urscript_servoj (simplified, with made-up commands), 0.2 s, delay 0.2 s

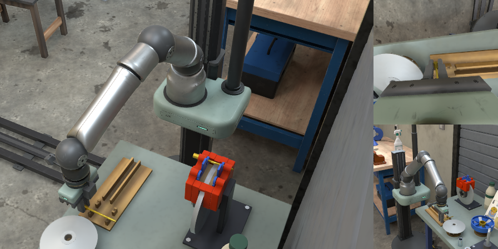R joints -7 43 -17 75 13 64 81, 659 -32 43, 0 0 -100, -100 4 0, 11. Torso joints 504. Camera 1188 472 1096, -64 -26 -72, -41 91 4
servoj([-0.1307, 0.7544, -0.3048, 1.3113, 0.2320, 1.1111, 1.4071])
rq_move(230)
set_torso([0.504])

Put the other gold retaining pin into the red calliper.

servoj([-0.1888, 0.6329, -0.3205, 1.3287, 0.2010, 1.2105, 1.4533])
rq_move(255)
